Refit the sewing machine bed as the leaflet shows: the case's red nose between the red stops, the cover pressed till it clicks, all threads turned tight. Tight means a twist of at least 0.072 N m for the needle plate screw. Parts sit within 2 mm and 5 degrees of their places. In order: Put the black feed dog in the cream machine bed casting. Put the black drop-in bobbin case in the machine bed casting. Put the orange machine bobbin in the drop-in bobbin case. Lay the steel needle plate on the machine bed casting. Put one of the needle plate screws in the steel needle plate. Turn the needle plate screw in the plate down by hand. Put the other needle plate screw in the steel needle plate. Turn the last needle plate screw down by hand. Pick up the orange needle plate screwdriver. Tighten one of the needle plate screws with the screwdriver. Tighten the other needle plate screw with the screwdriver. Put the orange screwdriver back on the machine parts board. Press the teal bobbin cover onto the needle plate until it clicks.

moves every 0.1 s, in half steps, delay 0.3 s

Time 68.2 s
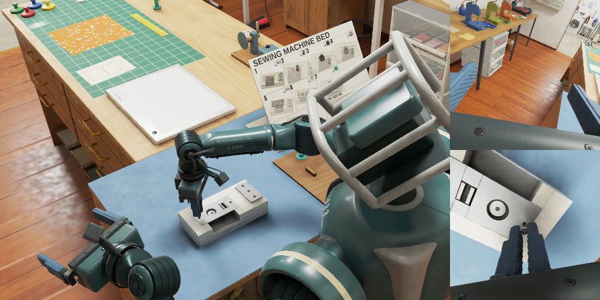C537 R465759518500600500477500403008e540708530 L423674421424516563563494578110e472725342

R500508500
R500512500
R500512500
R500512500
R500512500
R500510500
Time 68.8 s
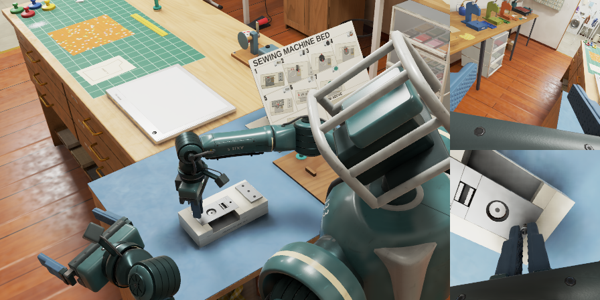C537 R465760519500600500477500403008e540709529 L423674421424516563563494578110e472725342

hold
hold
hold
R500504500502548499500
R500504500502596499500e497514493
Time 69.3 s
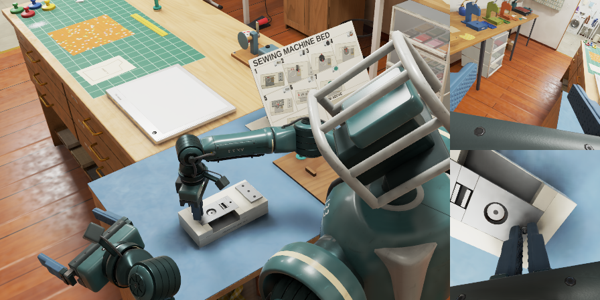C537 R465762518500600500478500403008e540710529 L423674421424516563563494578110e472725342

R500504500500618500500
R500504500500620500500
R500504500500622500500
R499504498500622500500
R499504498500620500500
